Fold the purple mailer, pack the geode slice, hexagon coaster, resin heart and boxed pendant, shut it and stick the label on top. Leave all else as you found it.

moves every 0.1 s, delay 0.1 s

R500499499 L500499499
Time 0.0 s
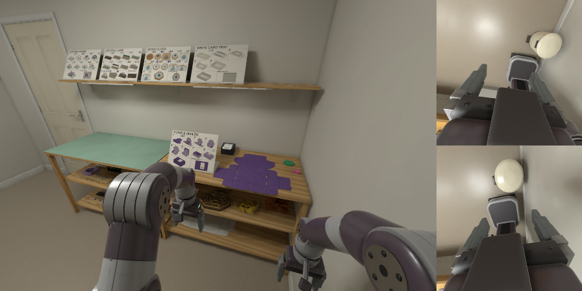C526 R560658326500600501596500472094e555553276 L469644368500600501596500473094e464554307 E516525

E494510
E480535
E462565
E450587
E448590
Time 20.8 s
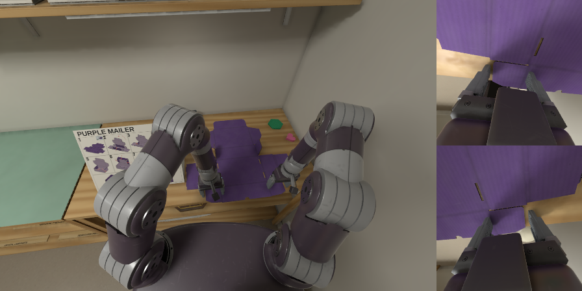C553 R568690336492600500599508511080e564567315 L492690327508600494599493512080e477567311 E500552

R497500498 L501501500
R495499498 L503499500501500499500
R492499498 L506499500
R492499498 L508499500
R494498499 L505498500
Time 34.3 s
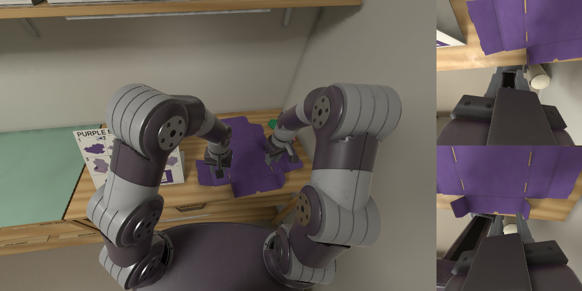C553 R553654347500600500589500545030e548546299 L498653334499600500598501481030e472545294 E500552

R484507503500482501500 L502505495500519499500
R484507503501481501500 L502506494500518499500
R484508503501481500500 L501506494500518500500
R484508503500482500500 L501506495500518500540
R484509503500482501500 L501506495500518500540
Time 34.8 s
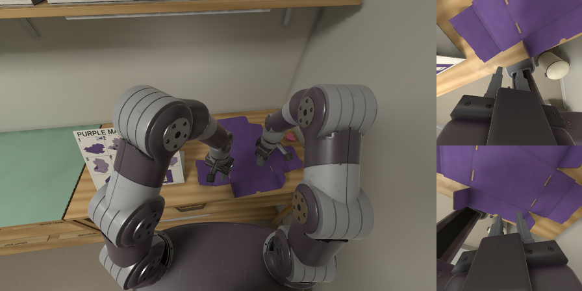C553 R545658349500600500568500574030e545549303 L499657331500600501585501448030e474546295 E500552

R485511504500482501500 L501506495500519500540
R486513505500482500500 L502507494500519500518
R487516504501482500500 L501507494500518499500
R488516505501481501500 L501507494500518499500
R488516505500481501500 L501507494500518500500
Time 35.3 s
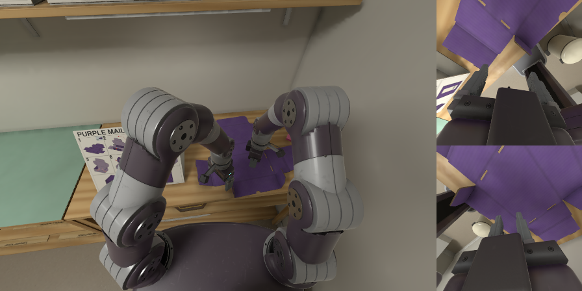C553 R537666352500600500538500592030e540554309 L500661329500600501562500421088e476548295 E500552

R487517504500482500500 L501507494500518500500
R487517504501482500500 L501507494500518500500
R487516505501481500500 L502507494500519500500
R488515505501482500500 L502506494500518500500
R490512504500486501500 L501505495500514500500
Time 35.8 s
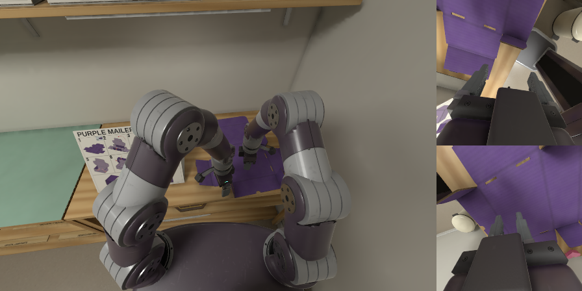C553 R530675355500600500503500600030e536561316 L501665326500600501530501405088e479549296 E500552

R493509502500490501500 L500504497500510499500
R496504501501495500500 L500502498500505499500
L500500498500501500500
hold
hold
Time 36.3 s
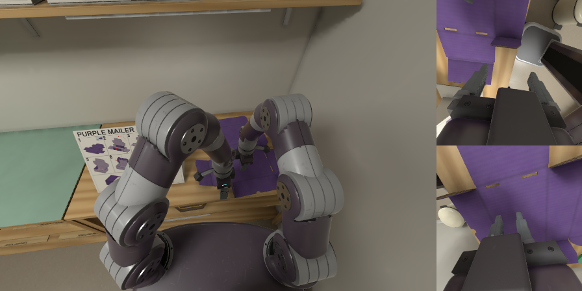C553 R527680357500600500487500599030e534565318 L502667325500600500514500401088e480550297 E500552

R504496501500504500500 L498499501500496500492
R509493504500508501500 L495500503500492500500
R514489507500512501500 L493500504500488499500
R518485509499516501500 L492500505499484499500
R519484510499518501500 L491500506499482499500
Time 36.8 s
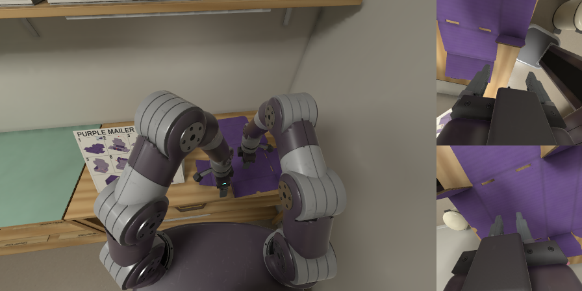C553 R531677358499600500498500600030e537564318 L500668326501600500525500403080e478550298 E500552

R519484511500518501500 L490500507500482500500
R520484510500518501500 L490500506500482500500
R521485510500518501540 L490501506500482499500
R523491509500518501540 L490501506500483499500
R526496508499518500536 L490500506500483500500
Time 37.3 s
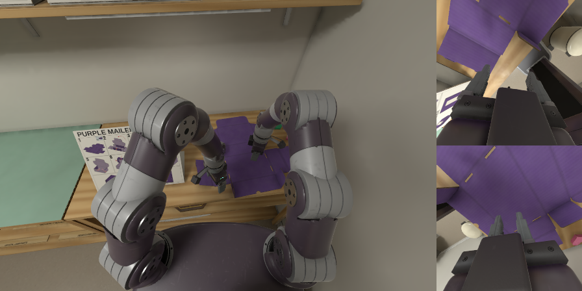C553 R542669364496600500532501595044e544561317 L495668330503600499556498417080e475551300 E500552

R530501507499518500500 L491500507500482500500
R532504506500517501500 L491501508499482499500
R532505506500517501500 L491503509499483499500
R532506505500518501500 L491504510500483500500
R533506506500518500500 L491505511500482500500
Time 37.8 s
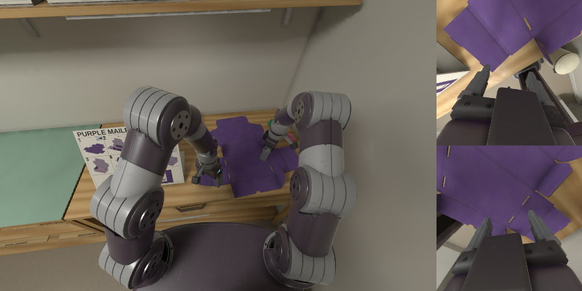C553 R558670369493600500561504579080e554564319 L490669335504600499581496441080e472552304 E500552

R533505506500518500500 L491505511500482499500
R533505506500518500500 L491505511500482499500
R532505506500517501500 L491506511500482500500
R532506506500517501500 L491506511500483500500
R532506506500518500500 L491505512500483499500
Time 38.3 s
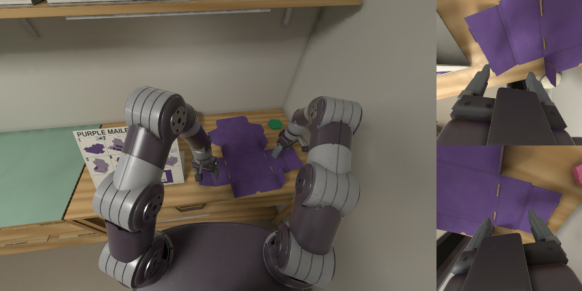C553 R577673372492600502584506553080e565570322 L485672341506600500596495472080e469555309 E500552

R532505506500518500500 L491505512500482499500
R531505505500517501500 L490505511500482499500
R525504504500514500500 L490505511500482499500
R517502503500510500500 L491505510500484500500
R508500501 L493504509500487500500
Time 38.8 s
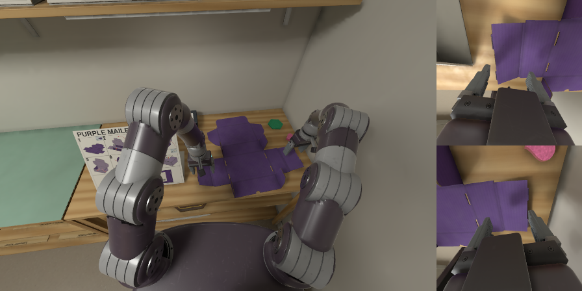C553 R593677376490599504597508524080e575578323 L480676348507600501600493506080e466559314 E500552

L495502506500490500500
L497500502
L498500500
hold
hold
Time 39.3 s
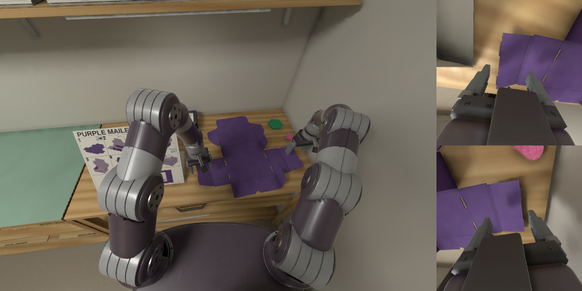C553 R596677376491599505598508520080e576579323 L478677351507600502598493520080e465560316 E500552

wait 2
R500512498499501499500 L501505500500500499500
R500524497497501498500 L504511502
R498526498497500499500 L504514502
R497521499498500499500 L504513501
R496512498499500499500 L504509500
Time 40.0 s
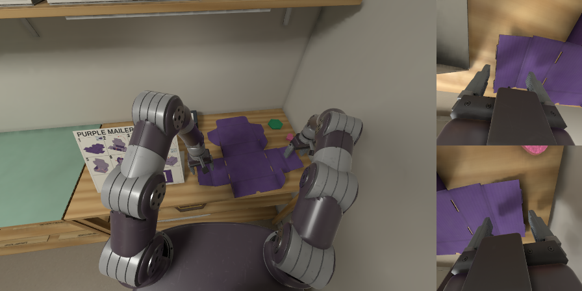C553 R596685376492600501598508519080e577586326 L480682352508600501598492520080e466564318 E500552

R495505498499500500500 L503505499
R493501497499500500500 L504502499
R492499497 L506500500
R494497498 L504498500
R496495499 L502498500
